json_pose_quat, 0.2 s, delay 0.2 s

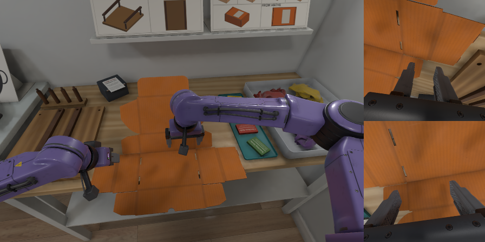R 506 -63 908, 21 0 -98, 1 100 1, 94. L 459 188 915, 50 -12 -86, 4 99 -12, 38. Base. Head -7 46. Camera 130 -10 1404, 69 -9 -72, -12 -99 0
{"right": {"position": [0.506, -0.063, 0.908], "rotation": [0.106, 0.005, 0.994, 0.002], "gripper": 0.094}, "left": {"position": [0.459, 0.188, 0.915], "rotation": [0.259, 0.003, 0.964, -0.062], "gripper": 0.038}, "base": [0.000, 0.000, 0.000], "head": [-0.122, 0.798]}

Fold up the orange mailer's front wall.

{"right": {"rotation": [0.107, 0.006, 0.994, 0.002]}, "left": {"rotation": [0.258, 0.004, 0.964, -0.062]}, "base": [-0.047, 0.000, -0.005], "head": [-0.124, 0.798]}
